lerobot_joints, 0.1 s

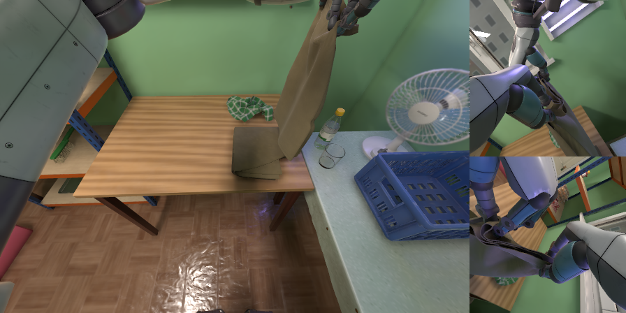R joints 130 49 -77 80 114 -73 -67, 842 -252 1298, 47 1 -88, -2 100 0, 0, tips 25 44 155, 30 65 155, 11 61 155. L joints 131 3 -81 98 43 -101 88, 713 -253 1270, 41 1 -91, -91 -2 -41, 0, tips 22 -44 154, 31 -64 155, 5 -59 153. Torso joints 437. Base. Head 0 52. Camera 212 0 1385, 62 0 -78, 0 -100 0
{"right_j1.pos": 130.1, "right_j2.pos": 49.4, "right_j3.pos": -76.6, "right_j4.pos": 79.6, "right_j5.pos": 114.2, "right_j6.pos": -73.4, "right_j7.pos": -67.3, "right_grip.pos": 0, "right_thumb_x.pos": 25.4, "right_thumb_y.pos": 43.9, "right_thumb_z.pos": 154.7, "right_index_x.pos": 29.7, "right_index_y.pos": 64.9, "right_index_z.pos": 155.4, "right_middle_x.pos": 10.7, "right_middle_y.pos": 61.5, "right_middle_z.pos": 155.1, "left_j1.pos": 131.4, "left_j2.pos": 3.0, "left_j3.pos": -81.2, "left_j4.pos": 98.1, "left_j5.pos": 43.4, "left_j6.pos": -101.0, "left_j7.pos": 87.8, "left_grip.pos": 0, "left_thumb_x.pos": 21.7, "left_thumb_y.pos": -43.7, "left_thumb_z.pos": 153.5, "left_index_x.pos": 30.9, "left_index_y.pos": -64.1, "left_index_z.pos": 155.4, "left_middle_x.pos": 5.0, "left_middle_y.pos": -59.1, "left_middle_z.pos": 153.5, "t1.pos": 437.3, "forward.pos": 0.0, "left.pos": 0.0, "turn_left.pos": 0.0, "pan.pos": 0.0, "tilt.pos": 51.7}

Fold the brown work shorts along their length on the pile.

{"right_j1.pos": 130.1, "right_j2.pos": 49.4, "right_j3.pos": -76.6, "right_j4.pos": 79.6, "right_j5.pos": 114.2, "right_j6.pos": -73.4, "right_j7.pos": -67.3, "right_grip.pos": 0, "right_thumb_x.pos": 25.8, "right_thumb_y.pos": 84.8, "right_thumb_z.pos": 136.5, "right_index_x.pos": 28.5, "right_index_y.pos": 38.6, "right_index_z.pos": 143.4, "right_middle_x.pos": 7.0, "right_middle_y.pos": 48.8, "right_middle_z.pos": 148.1, "left_j1.pos": 131.4, "left_j2.pos": 3.0, "left_j3.pos": -81.2, "left_j4.pos": 98.2, "left_j5.pos": 43.4, "left_j6.pos": -101.0, "left_j7.pos": 87.8, "left_grip.pos": 0, "left_thumb_x.pos": 25.8, "left_thumb_y.pos": -81.3, "left_thumb_z.pos": 136.4, "left_index_x.pos": 27.7, "left_index_y.pos": -36.7, "left_index_z.pos": 142.1, "left_middle_x.pos": 6.7, "left_middle_y.pos": -49.6, "left_middle_z.pos": 147.6, "t1.pos": 437.4, "forward.pos": 0.0, "left.pos": 0.1, "turn_left.pos": 0.0, "pan.pos": 0.0, "tilt.pos": 51.6}
